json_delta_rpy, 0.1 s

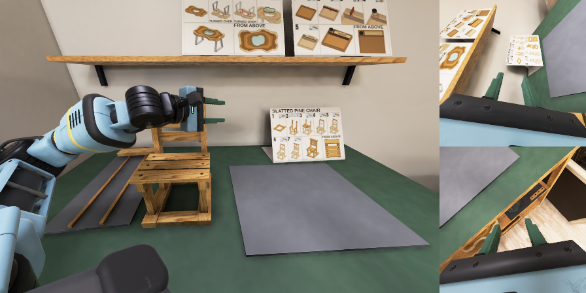R 456 -214 150, 55 16 -82, 28 -96 -1, 52. L 531 368 334, 97 -16 -17, -19 -16 -97, 40. Base. Head 43 26. Camera 203 63 435, 66 61 -44, 68 -73 0

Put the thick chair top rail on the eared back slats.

{"left": {"position": {"x": -13.7, "y": 14.1, "z": 4.8}, "rotation": {"roll": -3.5, "pitch": 0.9, "yaw": 1.7}, "grip": 0.34}}
